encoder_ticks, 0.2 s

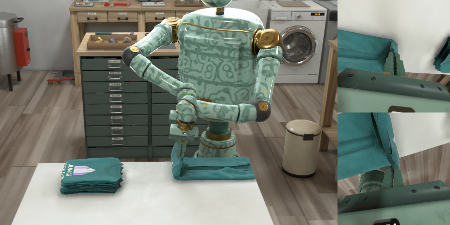R joints 85 7 -115 102 97 -88 95, 352 -18 898, 8 -12 -99, 53 -84 14, 5. L joints 47 16 -57 88 81 -113 -56, 468 58 895, 7 -11 -99, 54 -83 13, 4. Torso joints 406. Base. Camera 1972 941 1803, -78 -49 -38, -53 85 1
3019,2130,735,3213,3154,1044,3128,5,2585,2226,1397,3045,2970,763,1411,4,406,0,0,2048

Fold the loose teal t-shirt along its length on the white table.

3019,2128,735,3210,3155,1043,3128,2,2584,2227,1398,3045,2969,764,1409,1,406,-22,34,2048
